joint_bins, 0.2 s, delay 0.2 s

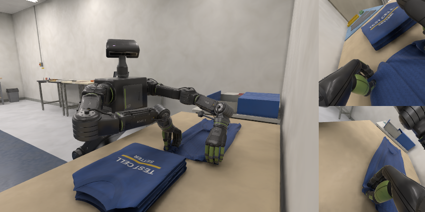R joints 75 46 -83 116 95 -57 -25, 376 -63 819, -1 0 -100, 0 100 0, 9, tips 14 30 125, 22 52 126, 4 54 126, -13 55 122, -28 56 110. L joints 84 -1 -88 35 -63 66 118, 588 -68 816, -1 0 -100, 0 100 0, 3, tips 17 -43 121, 21 -61 125, 4 -61 125, -13 -57 122, -28 -59 110. Torso joints 311. Base. Camera 796 -798 1202, -53 82 -21, 84 54 0

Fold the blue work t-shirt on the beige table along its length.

128 128 128 128 127 128 129 0 128 134 127 127 127 127 128 129 127 128 126 128 128 128 128 128 128 128 128 128 128 128 1 128 127 128 128 128 128 128 128 128 128 129 128 128 129 128 128 128 128 128
